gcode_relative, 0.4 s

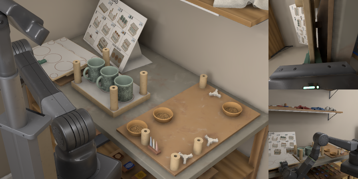R 553 544 52, 95 -31 0, 0 0 -100, 10. Base. Camera -771 -671 1142, 72 38 -58, 47 -88 1

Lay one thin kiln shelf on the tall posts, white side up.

G91 G1 X0.2 Y0.1 Z15.3 A0.0 B0.0 C0.0 S0.0
